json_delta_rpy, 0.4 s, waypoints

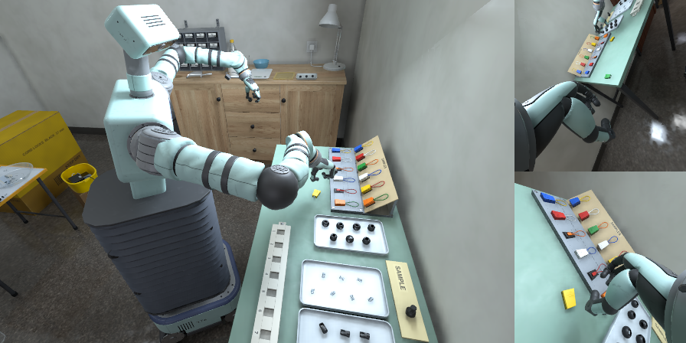R 572 -209 77, 2 3 -100, 99 -16 1, 17, tips 14 19 90, 14 60 92, 5 36 62. L 501 364 162, 0 0 -100, -50 86 0, 16, tips 14 -19 90, 14 -60 92, 5 -36 62. Base. Camera 164 -821 688, 21 76 -62, 95 -31 -6

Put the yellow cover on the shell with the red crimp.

{"right": {"position": {"x": -19.8, "y": 4.0, "z": -6.6}, "rotation": {"roll": -1.0, "pitch": 0.4, "yaw": -16.9}, "thumb": {"thumb_x": 0.0, "thumb_y": -0.2, "thumb_z": 0.0}, "index": {"index_x": -0.1, "index_y": 0.1, "index_z": -0.1}, "middle": {"middle_x": 0.0, "middle_y": 0.1, "middle_z": -0.8}}, "left": {"position": {"x": -0.2, "y": 0.0, "z": 0.1}, "rotation": {"roll": 0.1, "pitch": 0.0, "yaw": 0.0}, "grip": 0.21, "thumb": {"thumb_x": 0.7, "thumb_y": 0.2, "thumb_z": 0.7}, "index": {"index_x": 0.0, "index_y": 0.1, "index_z": 0.0}, "middle": {"middle_x": 0.0, "middle_y": -0.6, "middle_z": 0.2}}, "base": {"forward": 0.0, "left": -0.1, "turn_left": 0.0}}
